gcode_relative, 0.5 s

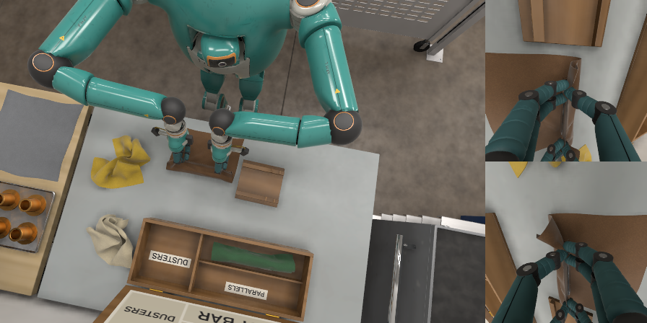R 454 -68 898, 38 1 -92, -92 3 -38, 0, tips 0 -6 146, 12 4 147, -12 4 147. L 459 67 898, 38 -1 -92, 92 -3 38, 0, tips 0 6 145, 12 -4 146, -12 -5 146. Base. Camera 578 163 1804, -16 -3 -99, -20 98 0

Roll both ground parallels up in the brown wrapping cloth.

T1 G91 G1 X-9.8 Y0.4 Z-11.7 A0.2 B-4.9 C-0.2 S0.4
T2 G91 G1 X-11.9 Y0.5 Z-11.1 A0.3 B-4.8 C-0.2 S0.1
